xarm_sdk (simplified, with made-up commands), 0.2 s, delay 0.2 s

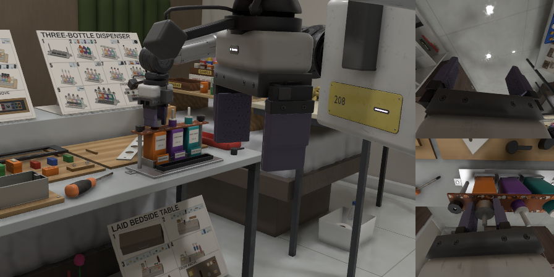R 351 -532 136, 0 0 -100, -81 -59 0, 33. L 506 347 294, 0 0 -100, 0 -100 0, 94. Base. Camera 719 740 400, -37 -90 -23, -93 38 4
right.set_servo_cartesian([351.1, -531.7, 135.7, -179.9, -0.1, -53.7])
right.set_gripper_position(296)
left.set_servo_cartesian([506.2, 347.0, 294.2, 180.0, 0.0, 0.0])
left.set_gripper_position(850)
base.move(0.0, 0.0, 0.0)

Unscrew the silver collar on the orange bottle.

right.set_servo_cartesian([350.9, -531.8, 135.7, -179.9, -0.1, -18.5])
right.set_gripper_position(0)
left.set_servo_cartesian([506.1, 347.0, 294.2, 180.0, 0.0, 0.0])
base.move(0.0, -0.1, 0.0)
